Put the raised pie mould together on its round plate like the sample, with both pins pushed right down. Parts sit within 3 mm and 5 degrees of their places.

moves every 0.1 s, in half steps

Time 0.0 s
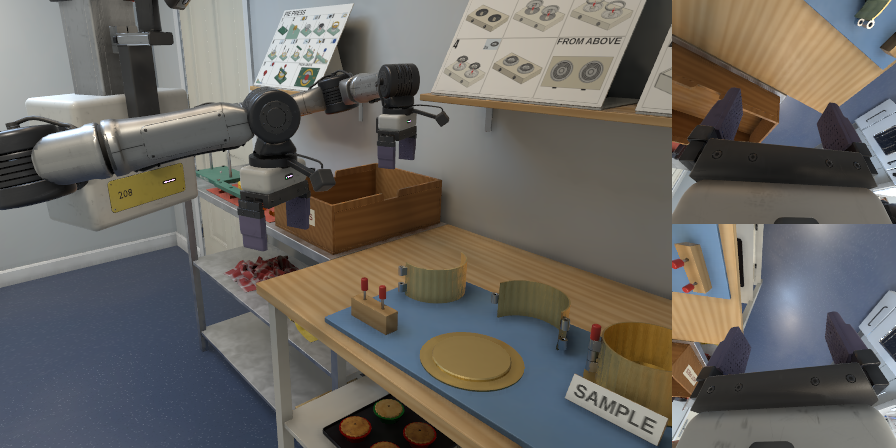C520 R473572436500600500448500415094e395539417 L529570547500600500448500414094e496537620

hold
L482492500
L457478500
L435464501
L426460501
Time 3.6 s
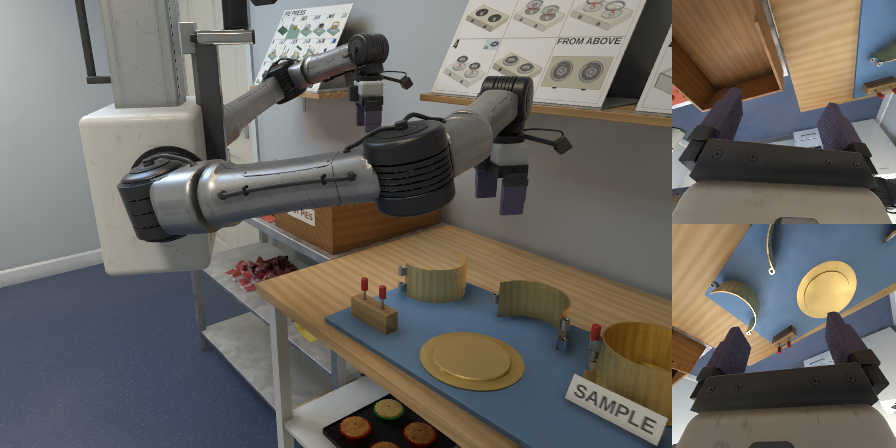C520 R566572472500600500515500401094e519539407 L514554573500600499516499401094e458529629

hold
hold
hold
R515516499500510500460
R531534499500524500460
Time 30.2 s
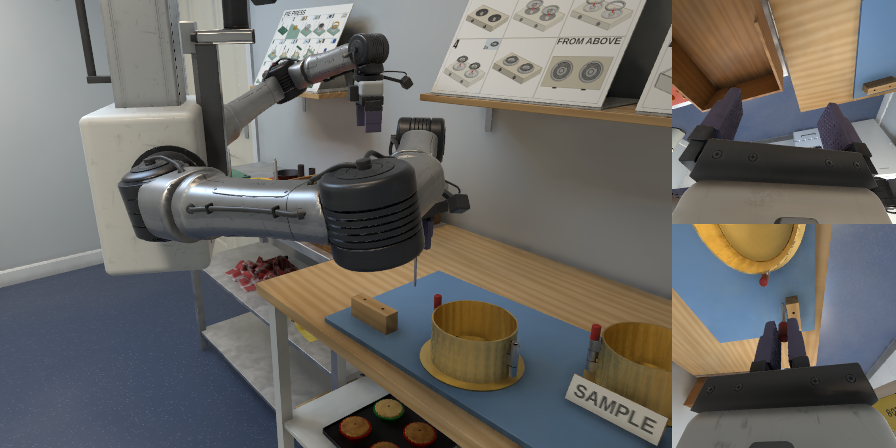C520 R531586456499600500423499437012e505545379 L514554573500600499516499401094e458529629

R578500429
R577502427e482500478
R577504427497500499500
R577506427
R574510431
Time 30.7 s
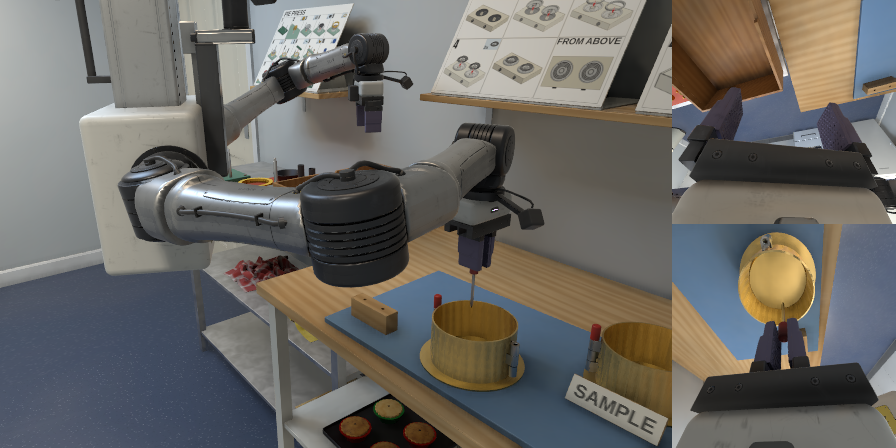C520 R551587437499600499423499437012e501547374 L514554573500600499516499401094e458529629

R570514436
R555520450
R537522467
R518516486
R507506496
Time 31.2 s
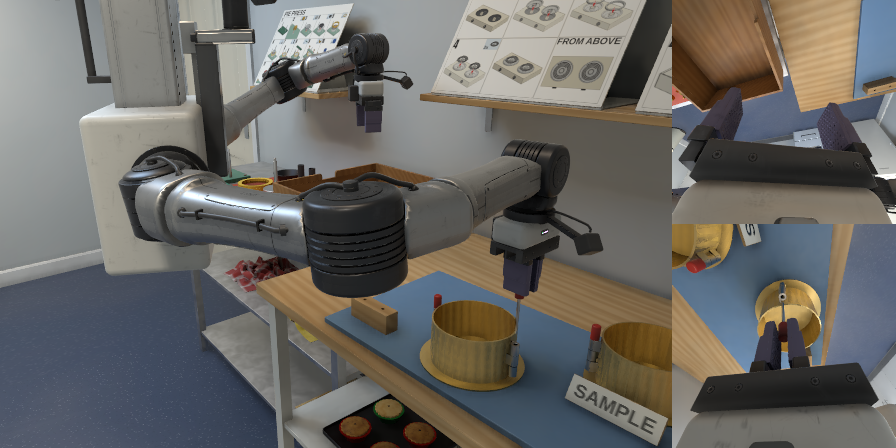C520 R563591426499600499423499437012e501549374 L514554573500600500516499401094e458529629

hold
R500500500
R500502500
R500512500
R500520500
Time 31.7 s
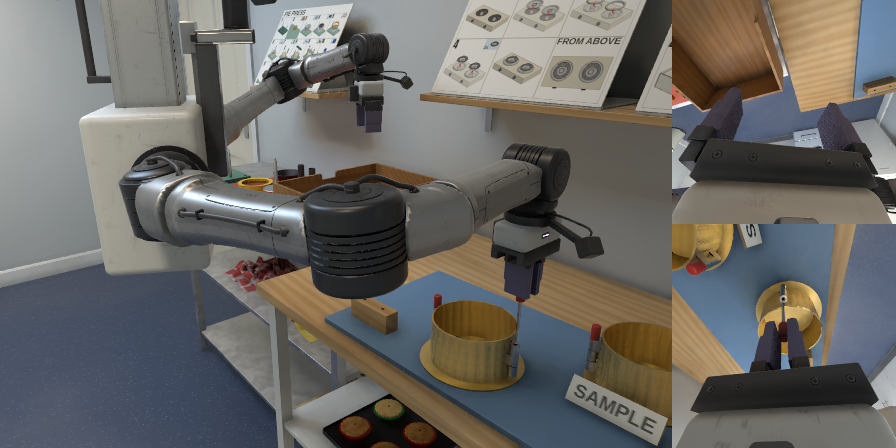C520 R564593426499600499423499437012e501549374 L514554573500600499516499401094e458529629

R500522500
R500518500
R500520500
R500524500
R500530500
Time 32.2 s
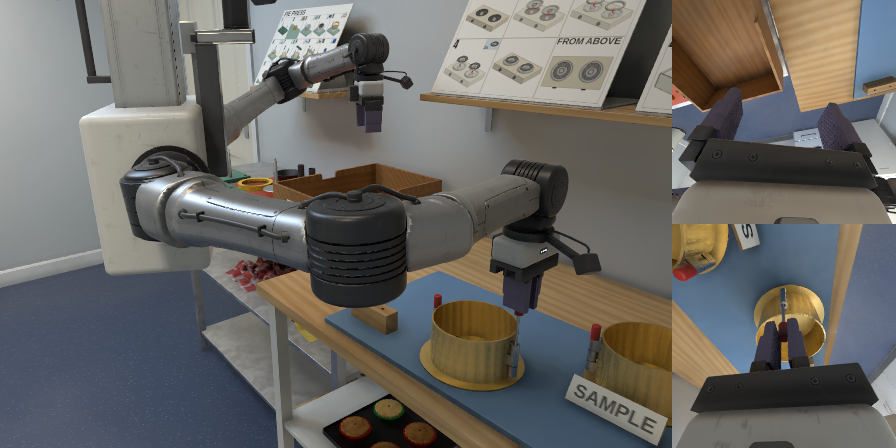C520 R564599426499600499423499437012e502552374 L514554573500600499516499401094e458529629

R500534500
R500538500
R500542500
R501538502
R501532502
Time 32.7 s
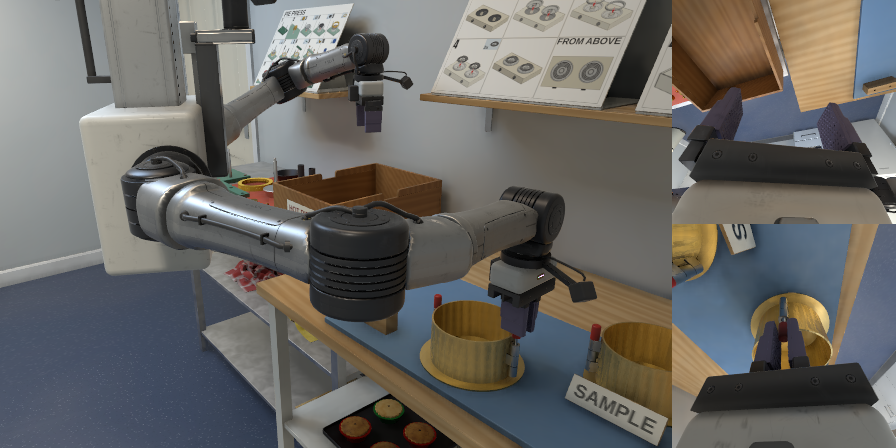C520 R564608426499600499423499437012e502556374 L514554573500600499516499401094e458529629

R500524500
R500516500
hold
R500502500
hold
hold
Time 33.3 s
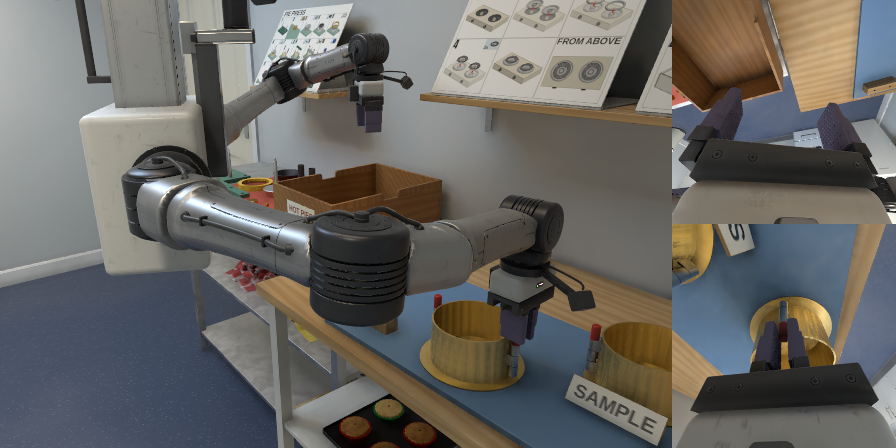C520 R564611426499600499423499437012e502557374 L514554573500600499516499401094e458529629

R500502500499500503512
hold
R500502500500500500500
hold
hold
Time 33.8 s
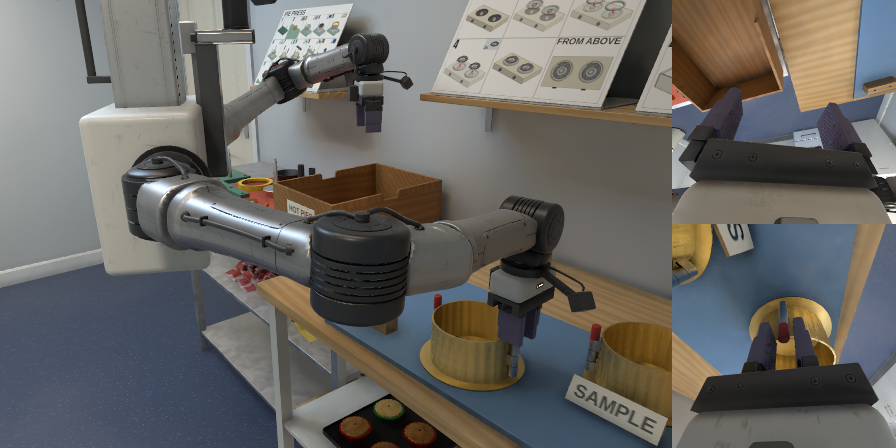C520 R564611426499600499423498437024e502557374 L514554573500600499516499401094e458529629

R500500500
R500488500500500500532e500488500 Le502500499
R500468500
R497444499
R491424500
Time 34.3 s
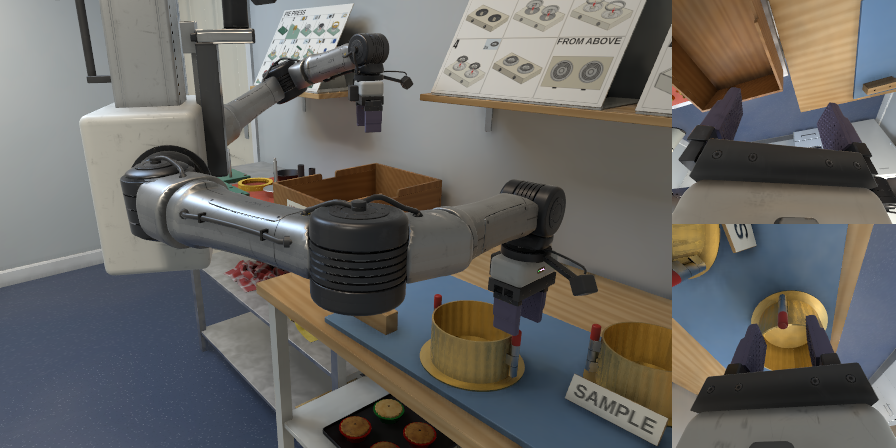C520 R563603426499600499423498437055e502554374 L514554573500600500516499401094e458529629

R480414501
R471414502
R467428502
R468446504
R477468503
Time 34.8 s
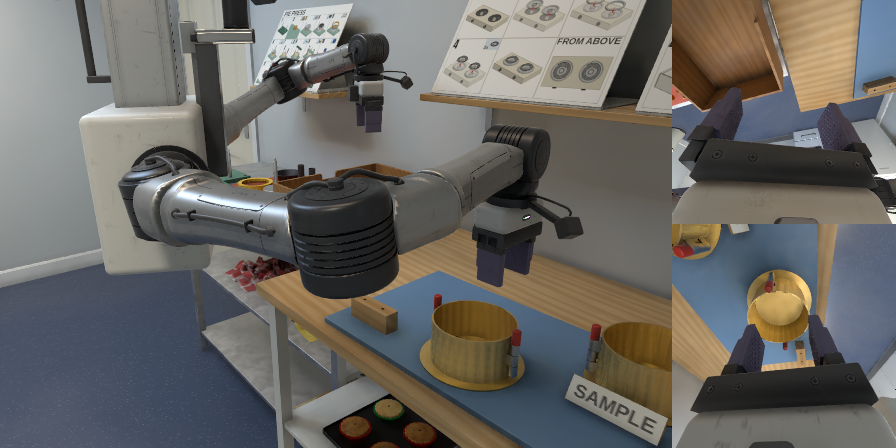C520 R556585427499600499423499437056e498548371 L514554573500600499516499401094e458529629

R489486501
hold
hold
hold
hold
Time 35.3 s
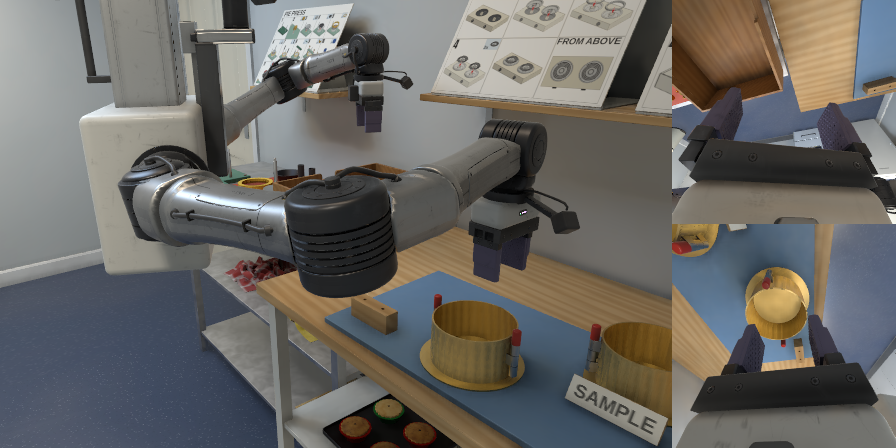C520 R555584427499600499423498437056e498547370 L514554573500600499516499401094e458529629

hold
hold
hold
hold
hold
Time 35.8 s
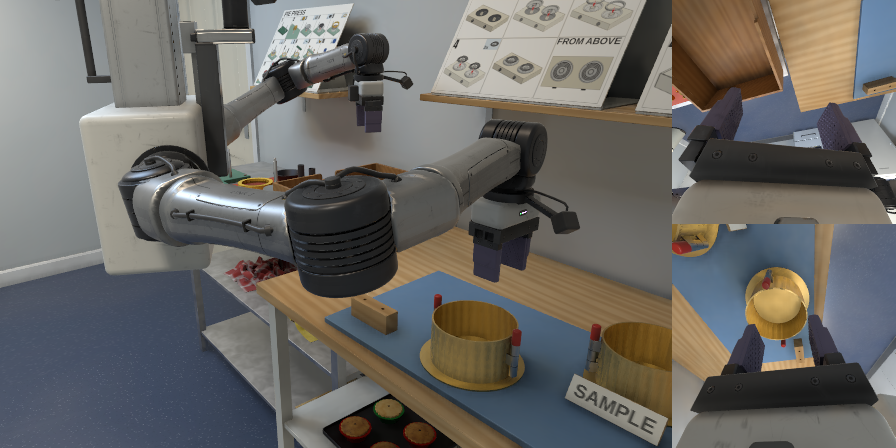C520 R555584427499600499423498437056e498547370 L514554573500600499516499401094e458529629

done
